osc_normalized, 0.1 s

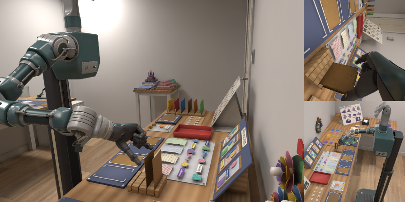R 506 -323 109, 79 -4 -62, 5 100 0, 63, tips 15 -6 125, 15 100 125, 7 43 74, -10 40 66, -21 39 59. Base. Camera 740 -919 420, -31 93 -21, 95 31 -4

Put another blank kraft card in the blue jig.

[0.057, -0.001, -0.017, 0.000, 0.000, 0.000, -0.30, 0.000, 0.000, 0.000, 0.000, 0.000, 0.000, 0.000, 0.000, 0.000, 0.000, 0.000, 0.000, 0.000, 0.000, 0.000, 0.000, 0.000, 0.000]
